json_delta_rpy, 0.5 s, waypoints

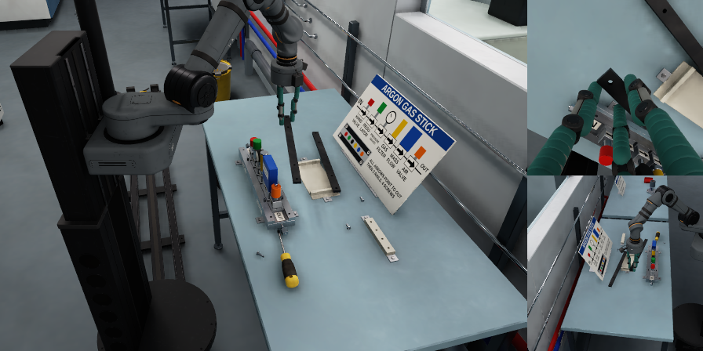R 467 326 124, 0 2 -100, 100 5 0, 34. Base. Camera 404 -993 846, -1 81 -59, 100 1 0

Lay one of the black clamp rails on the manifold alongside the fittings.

{"arm": {"position": {"x": -73.9, "y": -37.5, "z": 83.2}, "rotation": {"roll": -0.2, "pitch": -0.2, "yaw": 4.4}, "grip": 0.00}, "base": {"forward": 0.0, "left": 0.1, "turn_left": 0.0}}
